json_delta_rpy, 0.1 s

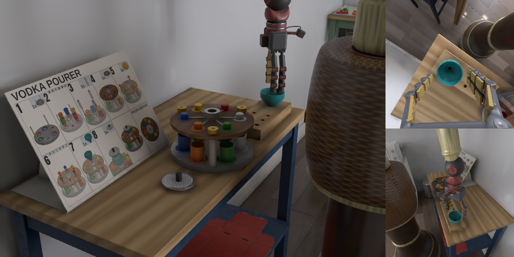R 365 -319 932, -1 0 -100, -47 88 0, 93. Camera 37 1176 1448, 35 -84 -41, -93 -38 -1

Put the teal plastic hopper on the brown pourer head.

{"arm": {"position": {"x": 0.0, "y": -0.1, "z": -6.5}, "grip": 0.58}}
